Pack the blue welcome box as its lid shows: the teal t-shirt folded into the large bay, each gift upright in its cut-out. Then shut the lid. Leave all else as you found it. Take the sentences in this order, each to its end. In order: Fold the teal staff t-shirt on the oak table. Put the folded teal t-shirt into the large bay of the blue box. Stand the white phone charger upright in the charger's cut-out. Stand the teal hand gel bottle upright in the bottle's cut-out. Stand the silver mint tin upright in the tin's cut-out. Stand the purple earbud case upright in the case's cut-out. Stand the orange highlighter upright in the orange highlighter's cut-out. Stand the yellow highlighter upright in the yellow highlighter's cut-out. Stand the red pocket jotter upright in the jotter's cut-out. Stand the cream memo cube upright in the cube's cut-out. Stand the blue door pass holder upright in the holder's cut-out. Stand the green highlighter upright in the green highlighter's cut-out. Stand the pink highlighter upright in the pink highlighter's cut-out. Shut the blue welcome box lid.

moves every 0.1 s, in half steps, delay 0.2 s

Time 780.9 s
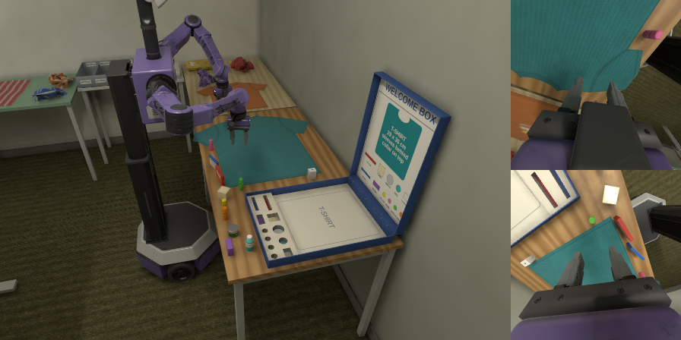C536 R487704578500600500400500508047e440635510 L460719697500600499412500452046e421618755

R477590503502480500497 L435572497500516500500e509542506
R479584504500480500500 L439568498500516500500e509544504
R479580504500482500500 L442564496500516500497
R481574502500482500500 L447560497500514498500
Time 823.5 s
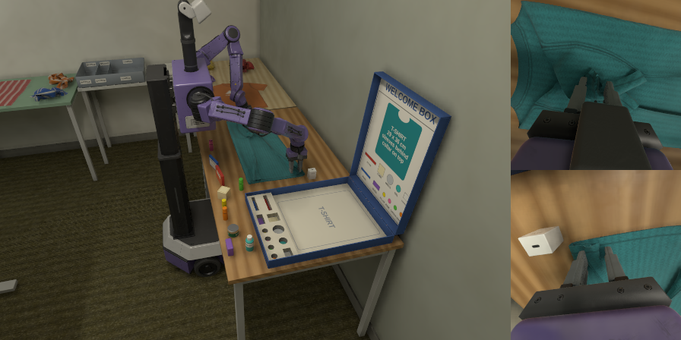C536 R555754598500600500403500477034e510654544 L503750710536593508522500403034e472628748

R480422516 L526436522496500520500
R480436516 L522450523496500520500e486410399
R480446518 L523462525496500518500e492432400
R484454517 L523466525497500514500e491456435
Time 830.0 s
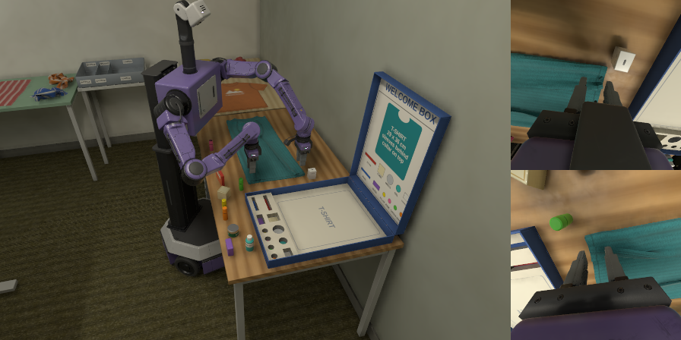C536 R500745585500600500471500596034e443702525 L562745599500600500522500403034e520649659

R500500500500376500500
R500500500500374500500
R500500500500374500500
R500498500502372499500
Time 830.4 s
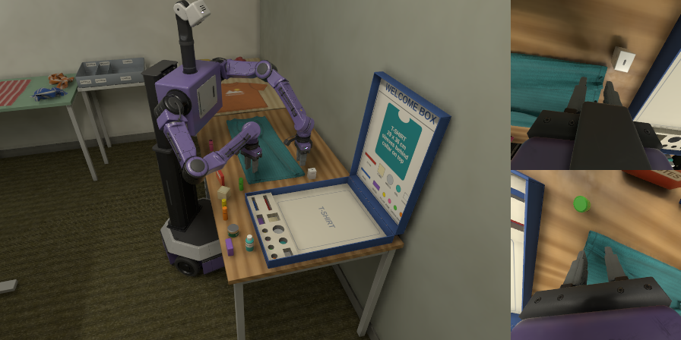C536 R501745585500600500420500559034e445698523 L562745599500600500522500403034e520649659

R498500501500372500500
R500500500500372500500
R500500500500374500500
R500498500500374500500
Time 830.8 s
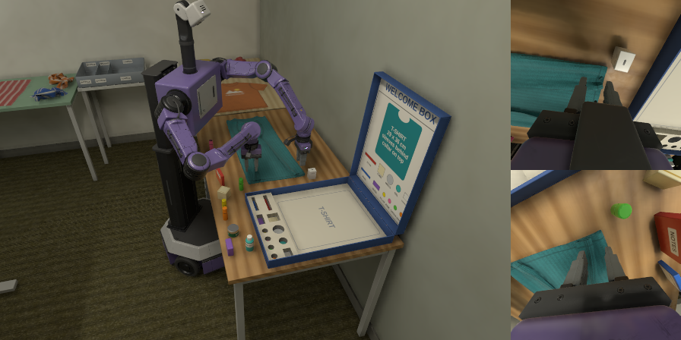C536 R500745585500600500403500475034e448689519 L562745599500600500522500403034e520649659

R498498501500374500500
R498500501500374500500e513468495
R500500500501374502500
R500500500501372502500
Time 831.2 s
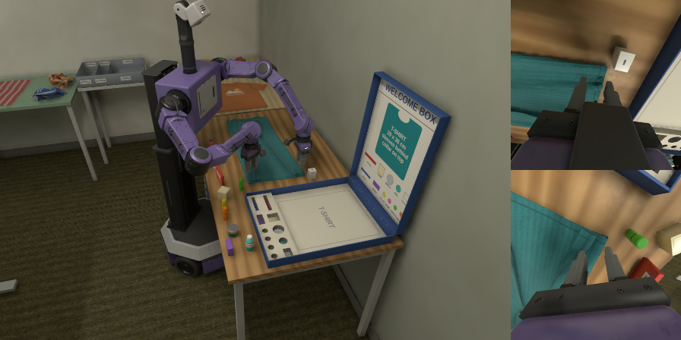C536 R500745585500600500449500414034e451682518 L562745599500600500522500403034e520649659

R500500500500380500500 L498502501
R499514503500416500500 L498514501
R499528504e501510504 L497528503
R499542504 L499542503
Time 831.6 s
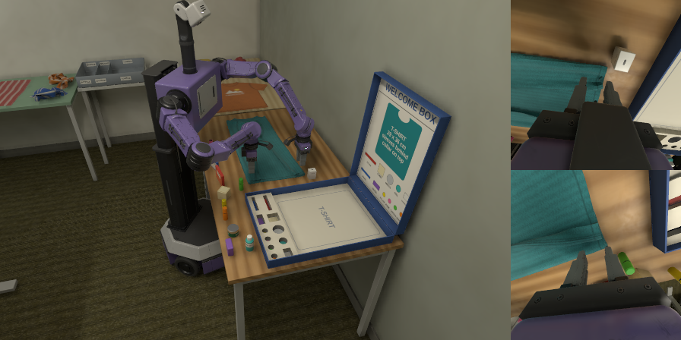C536 R500745585500600500518500402034e453677517 L562745599500600500522500403034e520649659

R499548503 L499550503
R500548500 L500550500
R500544500 L500544500
R500536500 L500536500
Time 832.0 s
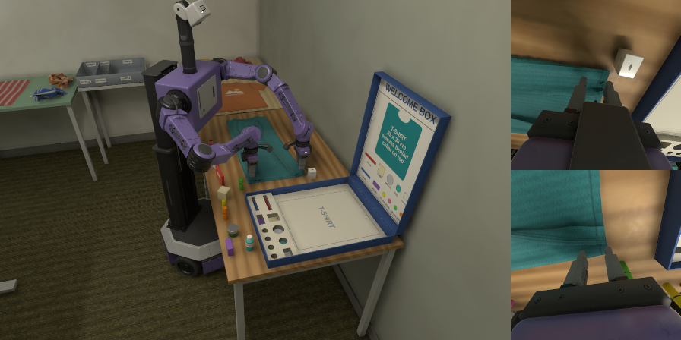C536 R500753586500600500522500403034e453681519 L562753600500600500522500403034e520654657

R500528500 L500528500
R500518500 L500516500
hold
hold
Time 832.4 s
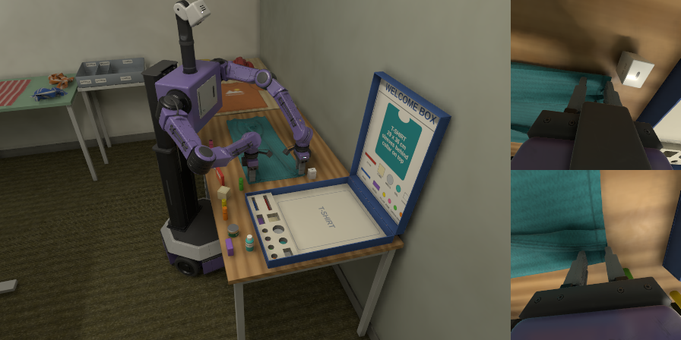C536 R500759586500600500522500402034e453684520 L562759600500600500522500403034e519659656

L500500500
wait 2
R499502504 L500504500
R498506507 L499506503
R496508508 L499510503
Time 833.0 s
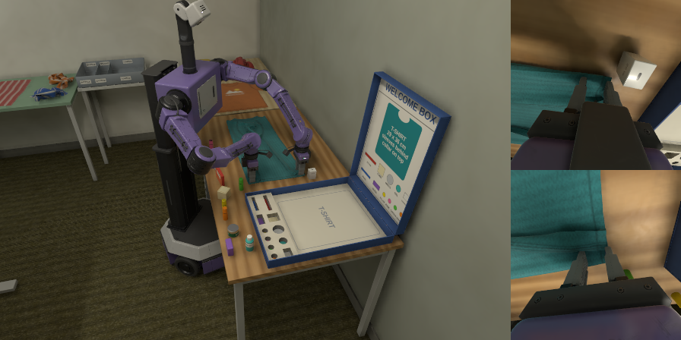C536 R500759586500600500522500402034e453684520 L562759599500600500522500403034e519659656

R498508505 L501510502
R499508503 L500508500
R500508500 L500506500
hold
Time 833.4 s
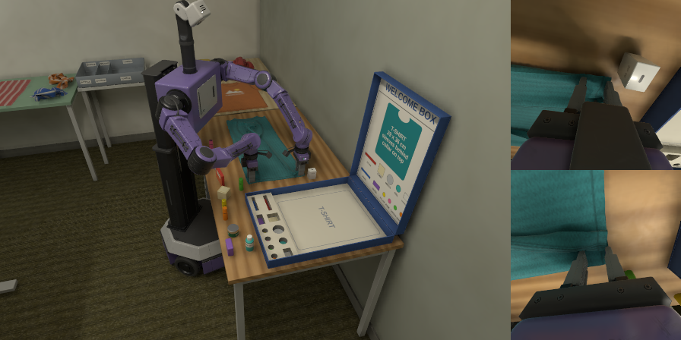C536 R500760587500600500522500402034e453684520 L562761600500600500522500403034e519660656

hold
hold
R501506502500498500496 L499506503500500500495
R499506504500498500490 L499506504500500500490
L498504507
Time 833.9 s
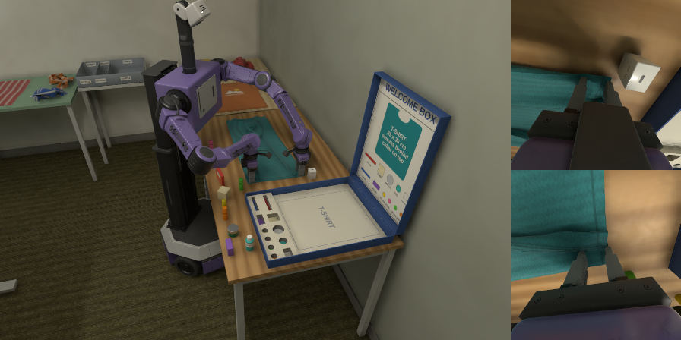C536 R500761587500600500522500402034e454685520 L562761600500600500522500403032e519660656

R498504507501500502497 L498504507501500502497
L498504507
R498504507503500501496 L498504507500500500496
L498504507500500500500
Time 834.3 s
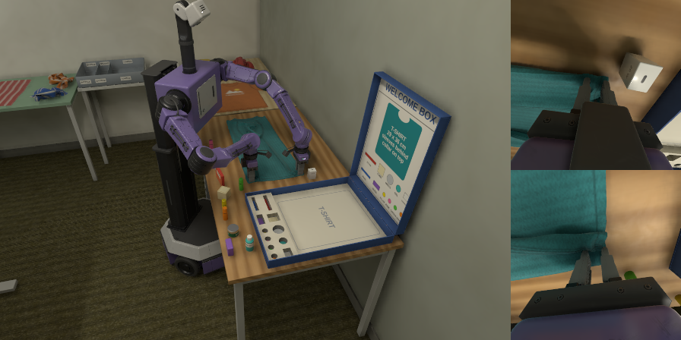C536 R500761588500600500523499403022e454685521 L562761601500600500522500403022e520660656

R498506507500500500495 L498504507500500500496
L498504507
R498504507501500502496 L498504507500500500495
R498504507 L498504507
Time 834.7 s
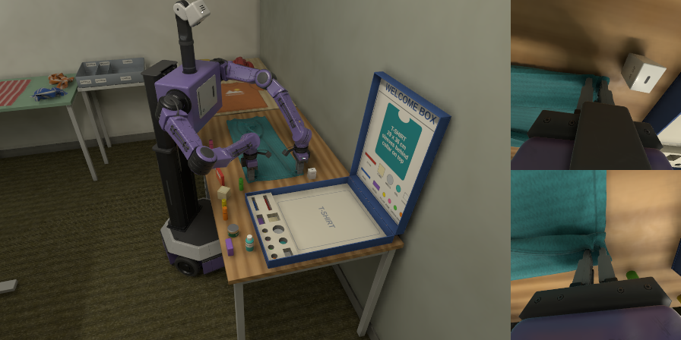C536 R500761589501600500522500403014e454685521 L561761601500600500522500403015e520659657

R498504507501500502497 L498504507501500502497
R498504507
L500504506501500502503
R499504504 L499504504
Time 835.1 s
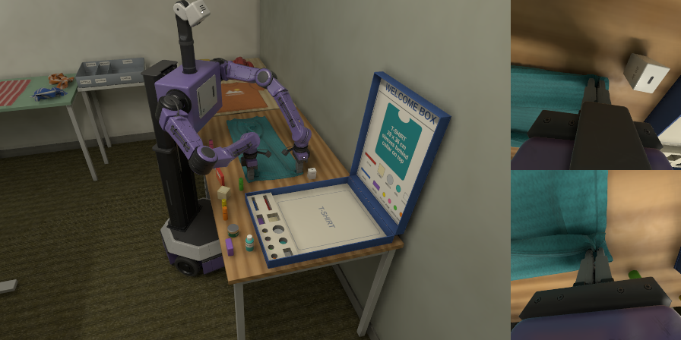C536 R499761590500600500522500403007e455685522 L561761603500600500522500402006e520658658

hold
L499504503500500500497
hold
hold
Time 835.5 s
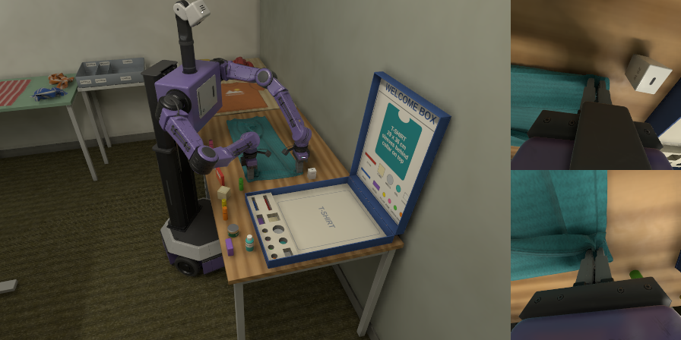C536 R499761590500600500522500403007e455685522 L561761603500600500522500402008e521658658

hold
L500504500
L500504500500500500490
hold
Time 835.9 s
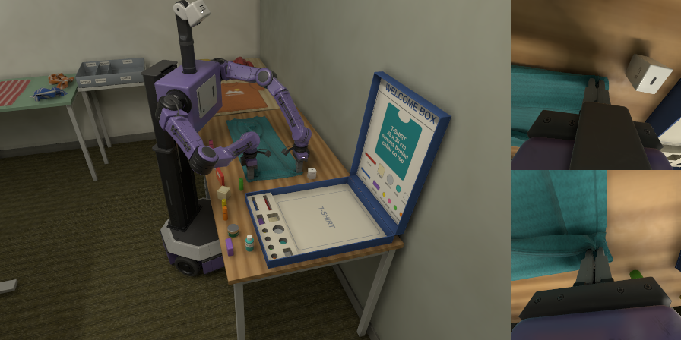C536 R499761590500600500522500403007e455685522 L561761603500600500522500402005e521657658

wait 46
R500494500 L500494500
R500484500 L500482500
R500472500500500500495 L500470500
R502462499 L500460500
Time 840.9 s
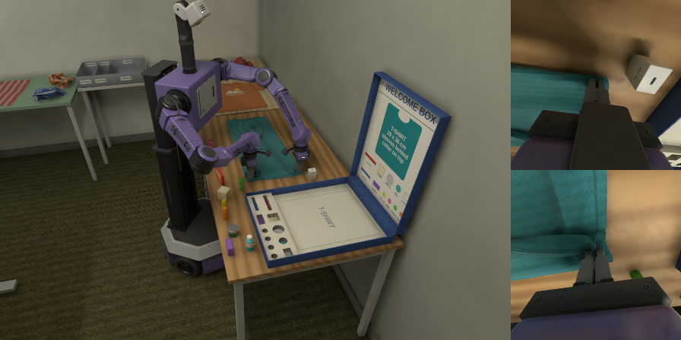C536 R499760590500600500522500403007e455685522 L561760603500600500522500402004e521656658

R499456498 L498456501
R501454497 L500454500e500466513
R499454498 L500454500e502470512
R501456497 L500456500e502474512
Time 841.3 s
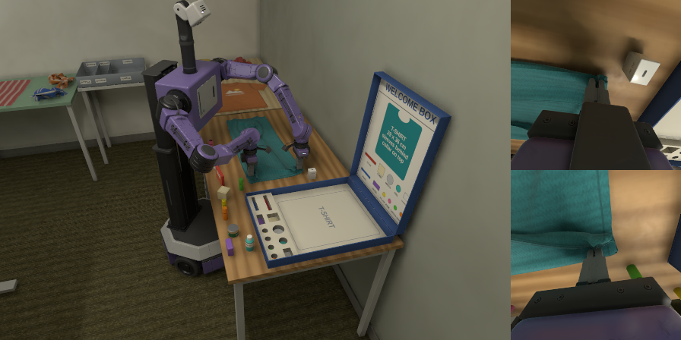C536 R499753590500600500522500403002e455681520 L561754603500600500522500402004e521650660

R499464498 L501464502
R499472498 L500472500
R500484500 L500482500
hold
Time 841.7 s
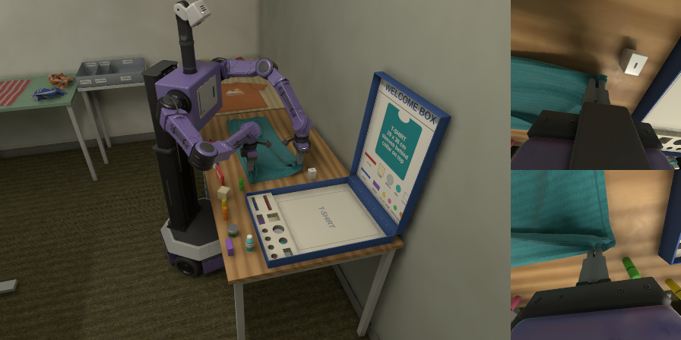C536 R499746590500600500522500403002e455678519 L561746603500600500522500402004e521646662

R500498500
hold
hold
hold
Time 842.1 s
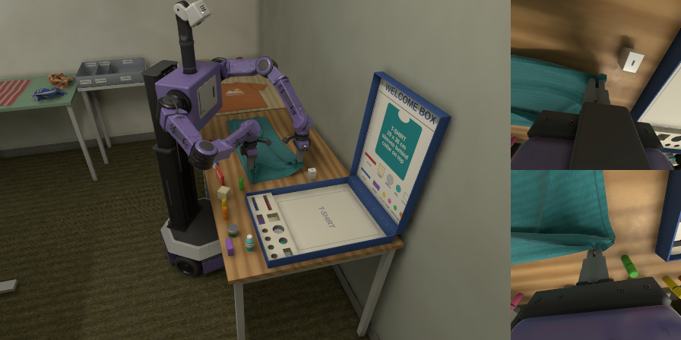C536 R499745589500600500522500403002e456677519 L561745603500600500522500402004e521645662

hold
R500508500 L500510500
R501518502 L500520500
R499530503 L500530500
R499536503 L500536500
R498542501 L500542500
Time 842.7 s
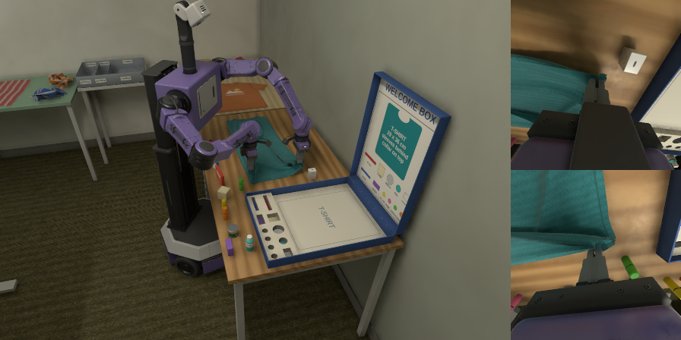C536 R499747590500600500522500403002e456679519 L561747603500600500522500403004e521647661

R498544501 L500546500
R498544501 L500546500
R496544501e491528505 L500544500
R499536503 L501536502
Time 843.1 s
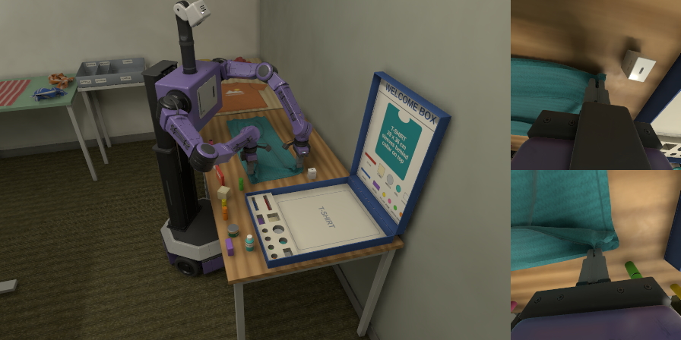C536 R499755590500600500522500403002e456682521 L561755603500600500522500403004e521653659

R498528501500500500512 L500528500500500500510
R501516497 L499516496
R500508494500500500512 L500508494500500500512
R503502490 L502502489
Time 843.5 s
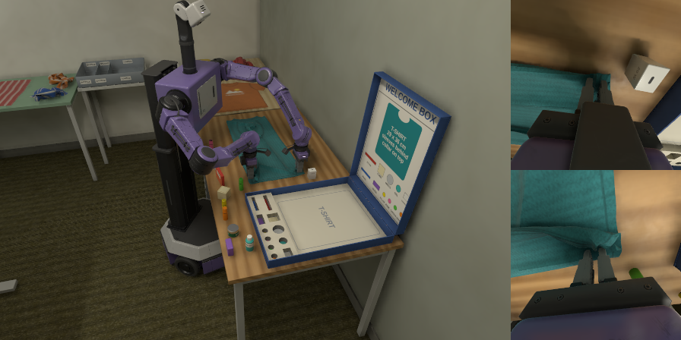C536 R499760590500600500522500403014e455685522 L561761603500600500522500403014e521657658

R503502486502500499510 L503502486500500500510
R505502483 L503502484
R503500486500500500500 L502500487
R502488493 L502486493
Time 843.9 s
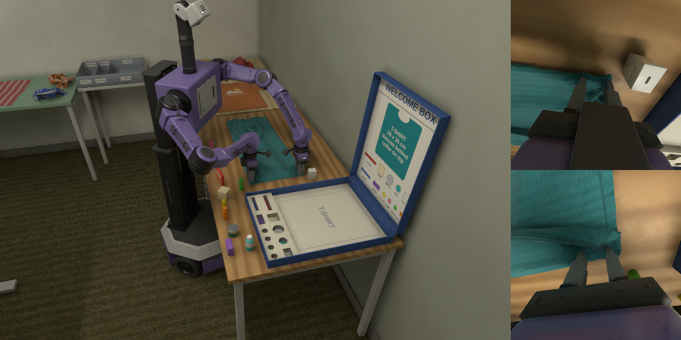C536 R499760588500600500522500403035e453685520 L562761601500600500522500402035e520659657

R500472500 L501472502
R499454503 L500452506
R499444503 L498442505
R499456503 L499454503e504466511
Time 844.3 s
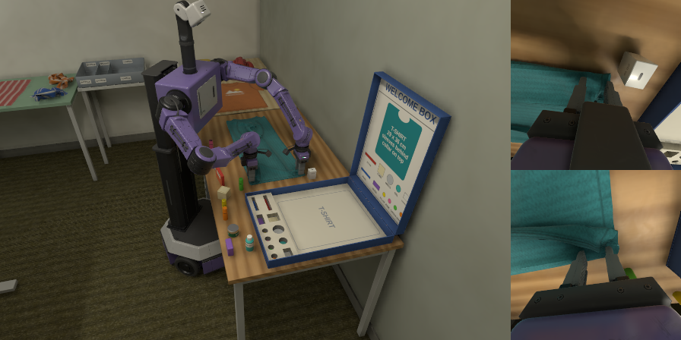C536 R499756587500600500523500403035e453683519 L562757601500600500522500402035e520656657

Le503486508
R500494500
hold
hold
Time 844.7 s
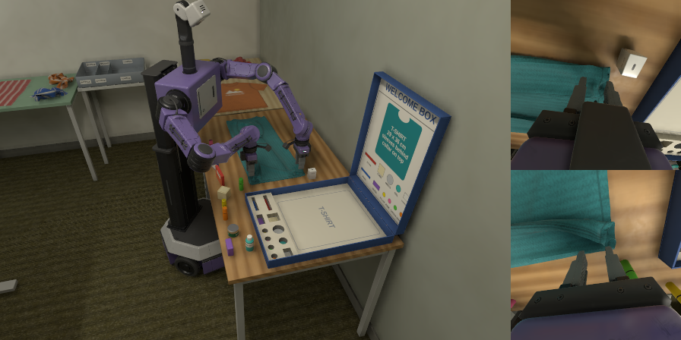C536 R499751588500600500522500403035e454680519 L562751601500600500522500402035e520651659

R496508501500500500515 L501506508500500500515
R496514501500500500523 L502512516500500500523
R497524503 L504524522
R499528503 L505528520
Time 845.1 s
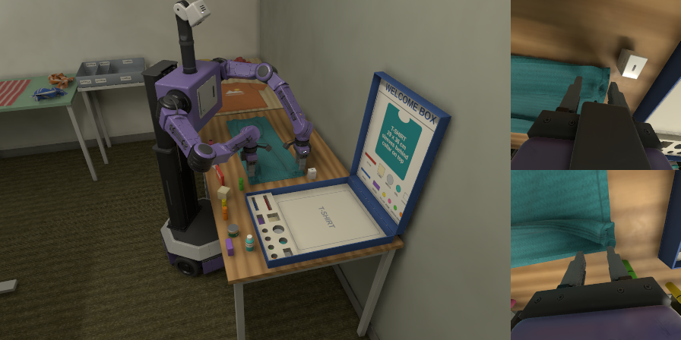C536 R499752588500600500522500403058e454681519 L562752602500600500522500402058e521651659

R499530503 L503532514
R500530500 L502528506
R500524500 L498524501
R500520500 L499518498
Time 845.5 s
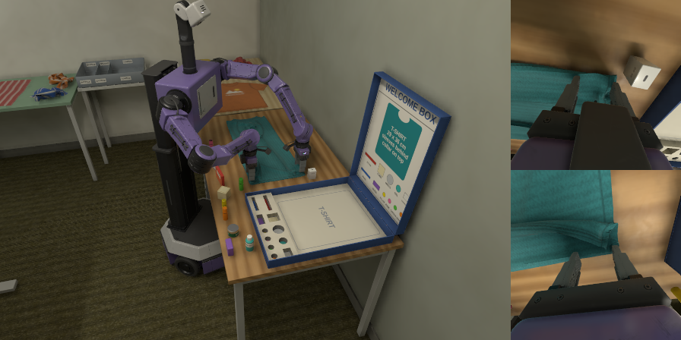C536 R499757588500600500522500403058e454683520 L562757605500600500522500403058e521654660

L500510500
hold
hold
hold
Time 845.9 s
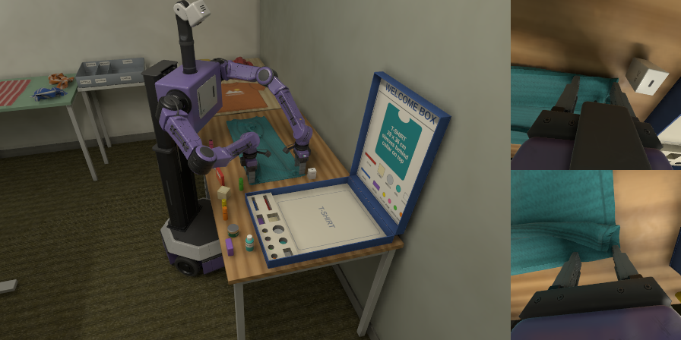C536 R499759588500600500522500403058e454684520 L562760605500600500522500402058e521656659

hold
R500506500 L500506500
R500510500 L500510500
R500512500 L500512500
R500508500 L500510500
R500506500
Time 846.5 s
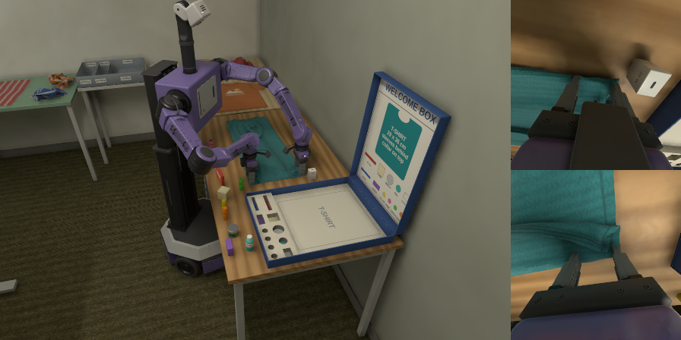C536 R499761588500600500522500403058e454684520 L562761605500600500522500403058e521657659

R500506500500500500497
R500506500500500500509
hold
hold
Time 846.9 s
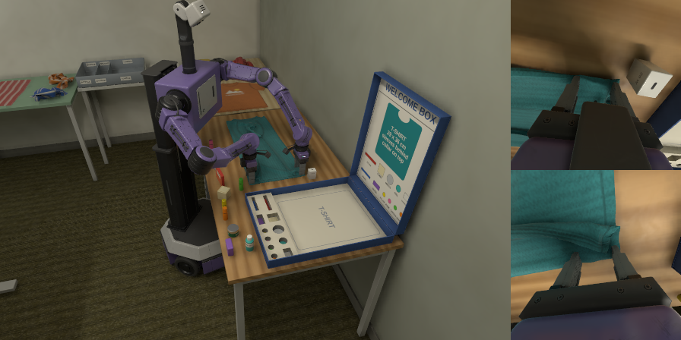C536 R499761588501600500522500403057e454685520 L562761605500600500522500403058e521657659

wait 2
R501504502501500502494 L499506503500500500492
R499506504501500502490 L499506504502500499490
R498506505 L498506507
R498506507501500502494 L499506509503500501493
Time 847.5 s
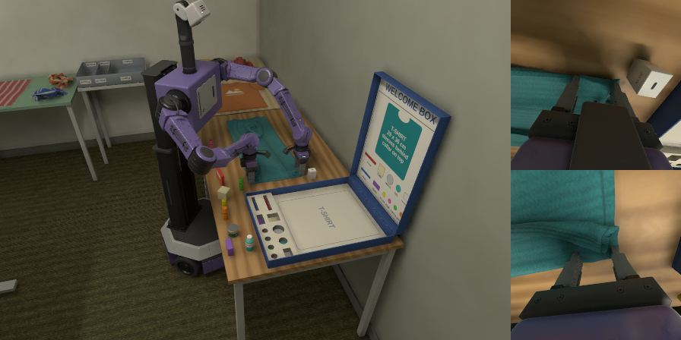C536 R499761588501600500522500403048e454685521 L562761605500600499522499403049e521657659

R498506507 L499506509501500502500
R498506507501500502495 L499506509501500502496
R498506507 L499506509
R498506507501500502495 L497506510502500499494
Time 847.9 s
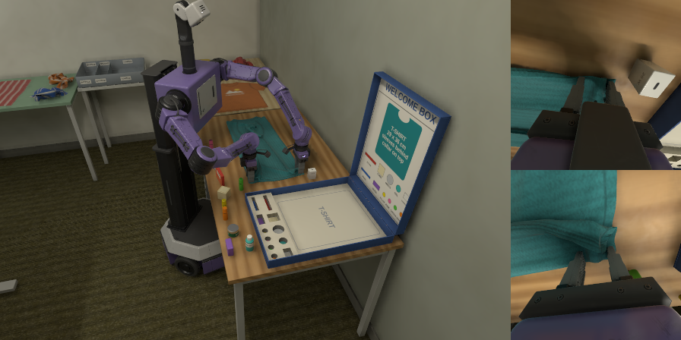C536 R499761589500600500522500403037e455685521 L562761606500600500522500403038e521656660

R496506508 L497506510
R496506508503500501495 L499506509500500500496
R496506508 L499506509
R498506507500500500494 L499506509501500502494
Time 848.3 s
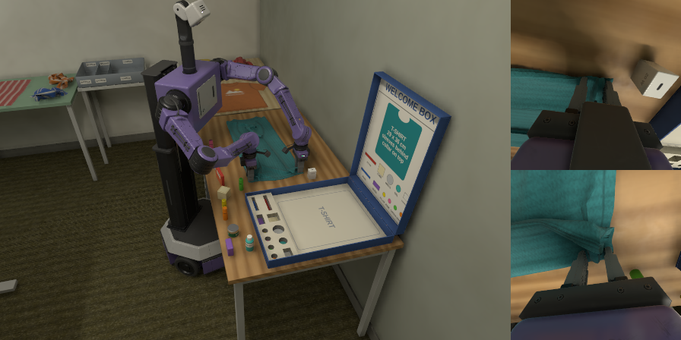C536 R498761590500600500522500403028e455685522 L562761607501600500523500403029e522655661

R499506509 L499506509
R499506509501500502495 L499506509502500499495
R496506508 L498506511
R496506508501500502494 L497506510502500499494
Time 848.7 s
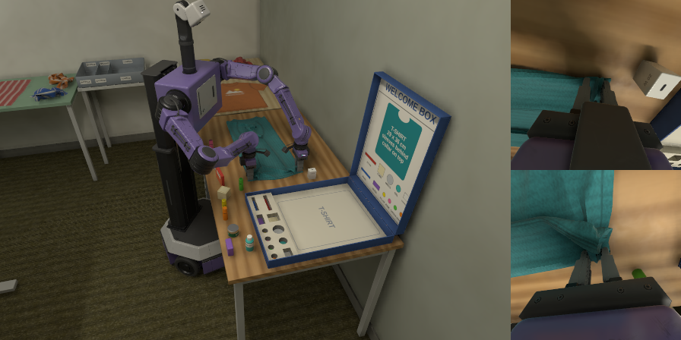C536 R498761591501600500522499403019e456685522 L562761608500600499523499403019e522655661

R496506508 L497506510
R496506508501500502495 L499506509501500502496
R496506508 L500506511e505504509
R496506508 L499506509e504502511
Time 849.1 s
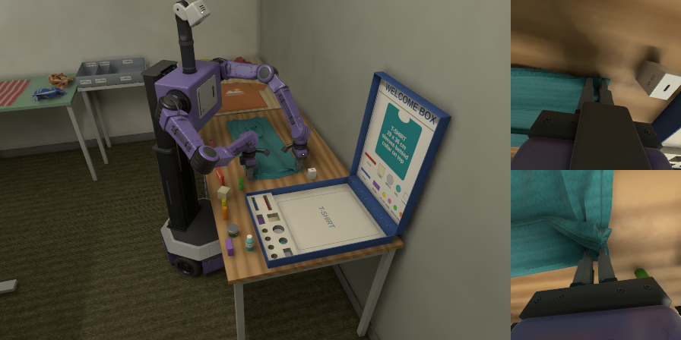C536 R498761592501600500522499403014e456686523 L561761609501600500523500403013e522654662

R498506507 L498506507
hold
hold
R498506501500500500495 L499506503502502499495
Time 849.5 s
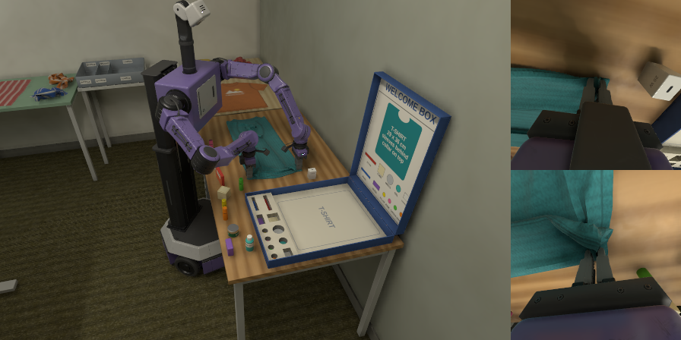C536 R498761594500600500522500402010e457686523 L561761610500600499523499403010e523653663

R498506501500500500495 L499506503502502499495
hold
hold
hold
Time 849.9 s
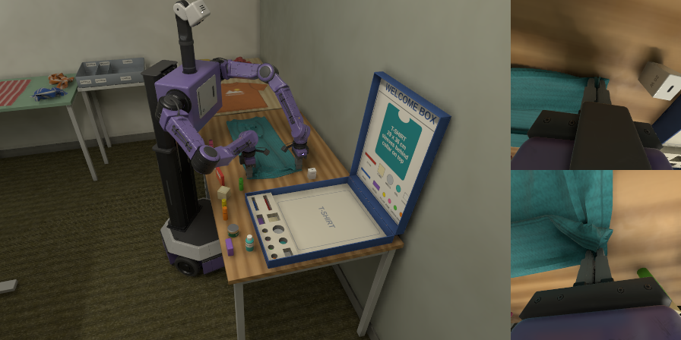C536 R498761594501600500522499402007e457686523 L561761610501600500522500403007e523653663

hold
R500496500 L498496501
R499486498e497500497 L500486500500500500500
R501476496 L501476497
R500468494498498501500 L501466496498500501500
R500458494 L500458494
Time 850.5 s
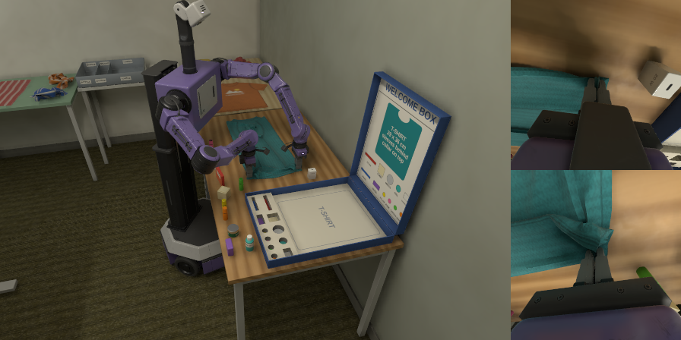C536 R498759593500600500522500402007e456686523 L561759610501600500523499403007e523651663

R500452494 L499452492498500501500
R499448492497500499500 L501448491497500499500
R501444491496500499500 L500444489496500499500
R499440492 L500440489
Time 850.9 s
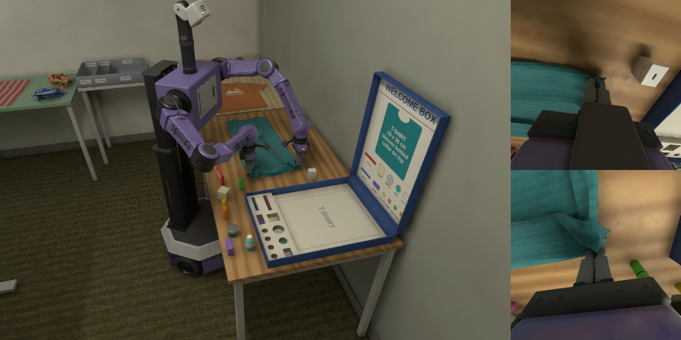C536 R498752592500600499523499403007e456682521 L561752609500600499523499403007e522647664

R501436491496500499500 L500438489496500499500
R500436489 L500436487e495464515
R502434487496500499500 L502432487496500499500
R502432482496500499500 L502430482496500499500
